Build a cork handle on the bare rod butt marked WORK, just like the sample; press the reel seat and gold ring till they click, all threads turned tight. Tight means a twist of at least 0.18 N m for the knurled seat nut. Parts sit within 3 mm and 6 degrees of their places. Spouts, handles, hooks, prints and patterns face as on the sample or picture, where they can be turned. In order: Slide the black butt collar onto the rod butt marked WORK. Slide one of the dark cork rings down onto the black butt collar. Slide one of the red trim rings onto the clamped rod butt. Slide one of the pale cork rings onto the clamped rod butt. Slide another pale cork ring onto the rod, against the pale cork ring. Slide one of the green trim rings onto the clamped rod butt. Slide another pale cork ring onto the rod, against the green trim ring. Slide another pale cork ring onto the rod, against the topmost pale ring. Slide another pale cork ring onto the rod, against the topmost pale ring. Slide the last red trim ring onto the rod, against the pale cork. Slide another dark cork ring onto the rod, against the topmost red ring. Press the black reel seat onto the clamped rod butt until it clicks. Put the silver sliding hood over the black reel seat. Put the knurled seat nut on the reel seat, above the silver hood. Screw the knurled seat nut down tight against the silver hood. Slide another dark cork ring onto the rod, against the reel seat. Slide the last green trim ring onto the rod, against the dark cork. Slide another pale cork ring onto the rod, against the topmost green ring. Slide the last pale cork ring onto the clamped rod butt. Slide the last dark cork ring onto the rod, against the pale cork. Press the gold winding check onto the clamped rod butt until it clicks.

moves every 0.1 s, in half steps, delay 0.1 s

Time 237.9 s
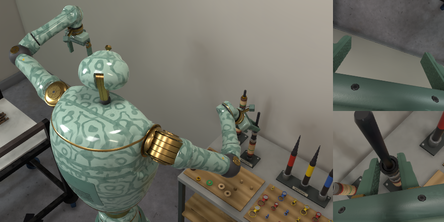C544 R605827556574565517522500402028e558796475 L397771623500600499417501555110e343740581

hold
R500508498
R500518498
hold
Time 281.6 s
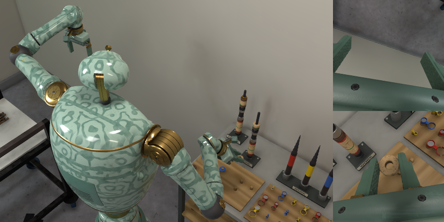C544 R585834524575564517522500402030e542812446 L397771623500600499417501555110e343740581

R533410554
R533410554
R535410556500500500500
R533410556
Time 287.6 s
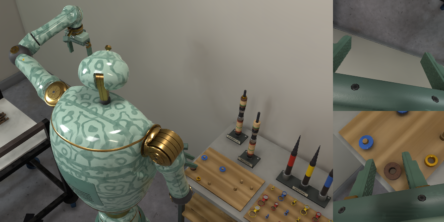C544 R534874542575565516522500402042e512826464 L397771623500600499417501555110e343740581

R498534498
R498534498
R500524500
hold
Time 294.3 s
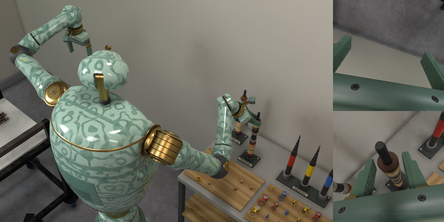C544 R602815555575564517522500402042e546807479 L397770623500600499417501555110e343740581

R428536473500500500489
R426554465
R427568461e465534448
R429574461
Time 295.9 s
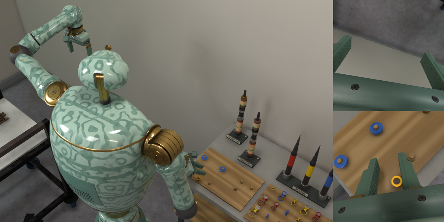C544 R541871525575564517522500402031e515824446 L397771623500600499417501555110e343739581

R494506496
hold
R500500500
R500502500
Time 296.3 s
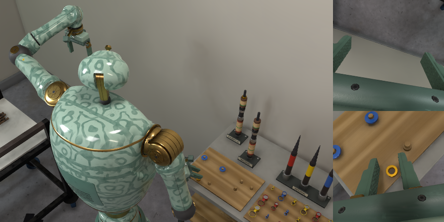C544 R539873524575564517522500402031e514824446 L397771623500600499417501555110e343739581

R500516500
R498530502
R498534502
R500530500
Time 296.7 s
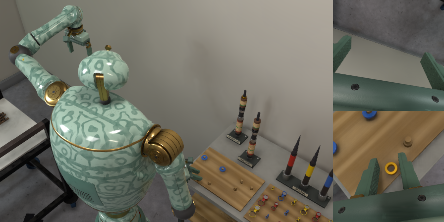C544 R539879525575564517522500402031e514825448 L397771623500600499417501555110e343739581

R500518498
hold
hold
R500498500500500500480
hold
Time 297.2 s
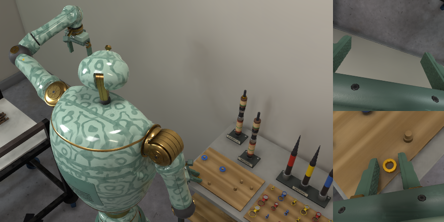C544 R539881525575564517522500402031e514825448 L397771623500600499417501555110e343739581

hold
hold
R500496500
R500474500e508498494
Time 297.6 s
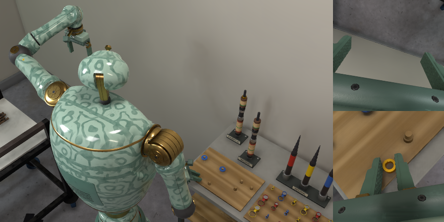C544 R539881525575564517522500402021e514825448 L397771623500600499417501555110e343739581

R504450500
R518428508
R534414518
R550412523500500500500
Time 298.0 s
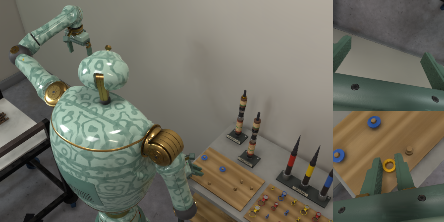C544 R543866527574565517522500402021e516824447 L397771623500600499417501555110e343740581

R558416527
R562420529
R562420529
R560418529
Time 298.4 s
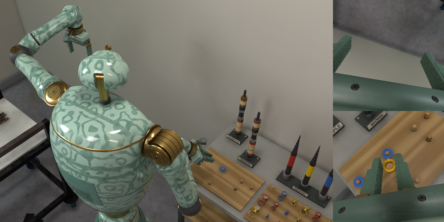C544 R556848533574565517522500402021e522823452 L397771623500600499417501555110e343740581

R560420529e531490542
R562420529
R562420529
R560420529
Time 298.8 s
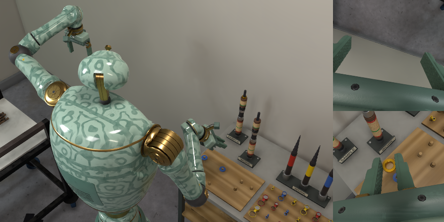C544 R569830539574565517522500402021e528821462 L397771623500600499417501555110e343739581

R560420529
R560418529
R560418529
R562418529
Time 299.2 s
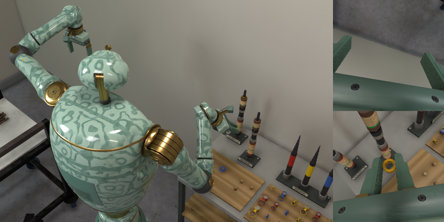C544 R583812545575565517522500402021e535816475 L397771623500600499417501555110e343739581

R560420529
R560424529
R560434529
R560460527
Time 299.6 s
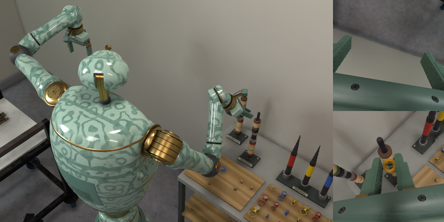C544 R596796552574565517522500402021e543806487 L397771623500600499417501555110e343739581

R556488525
R538510515
R518520506
R506516500
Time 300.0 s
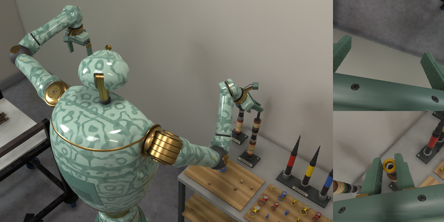C544 R605796556575564517522500402021e548801487 L397771623500600499417501555110e343739581

hold
R500502500
hold
hold
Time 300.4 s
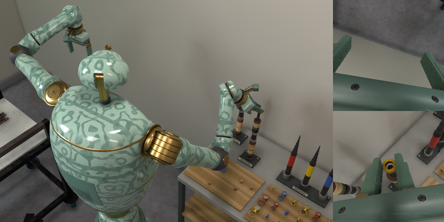C544 R605797556575564517522500402021e549801487 L397771623500600499417501555110e343739581

R500502500
R502506502
R502516502
R500524500
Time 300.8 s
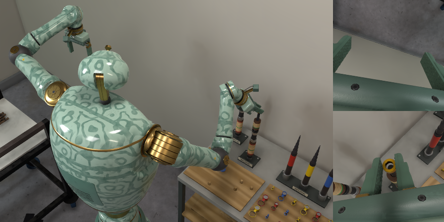C544 R606799556575564517522500402021e549801486 L397771623500600499417501555110e343739581

R500518500
hold
hold
R500524500
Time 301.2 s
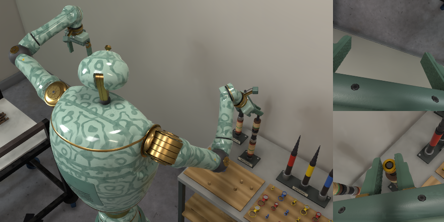C544 R605801556575564517522500402020e549801485 L397771623500600499417501555110e343739581

R500548500
R500550500
R500536500
R500520500
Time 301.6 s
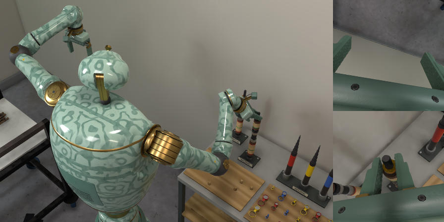C544 R606810556575564517522500402021e548803482 L397771623500600499417501555110e343739581

hold
hold
hold
R500516500
R500524500
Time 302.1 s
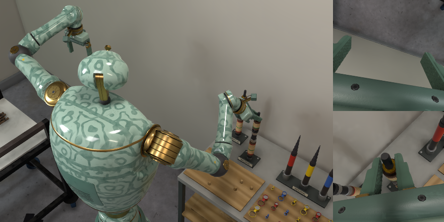C544 R606810556575563517522500402020e548804481 L397771623500600499417501555110e343739581

R500530500
R500534500
R500532500
hold
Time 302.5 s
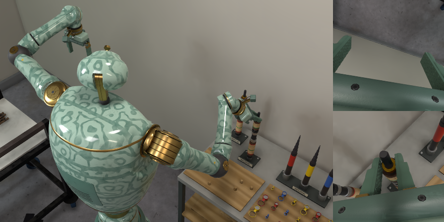C544 R605811556577562518522501402021e548804481 L396771623501600499417501555110e343739581

hold
R500518500
R500508500496500508500
R500500500496510506500
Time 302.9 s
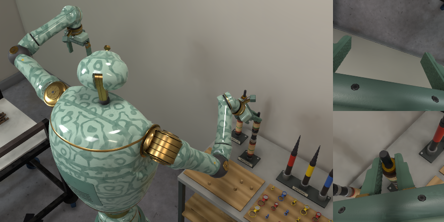C544 R605811556576563517522501402020e548804481 L397771623501600499417501555110e343740581

R500496500498520502500
R500494500498516500500
hold
hold
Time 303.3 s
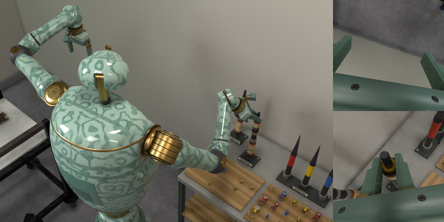C544 R606811556576565509512499401020e546804486 L397771623500600499417501555110e343740581

hold
R500496500500500500511
R500500500
hold
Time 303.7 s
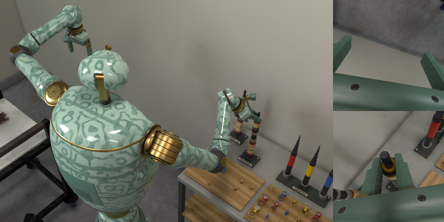C544 R606811556576565509512500401032e546804486 L397770623500600499417501555110e343739581

R496500498
R482494496
R462488495
R438480493
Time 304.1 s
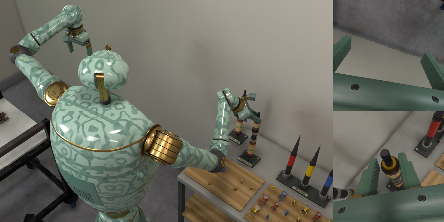C544 R603811556576565509512500401031e544805486 L397771623500600499417501555110e343739581

R422474491
R418474489
R422474489500502500500
R438480493
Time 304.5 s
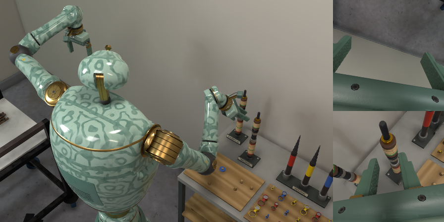C544 R586806554576564509512500401031e532811490 L397771623500600499417501555110e343739581

R456486495
R476492496
hold
hold
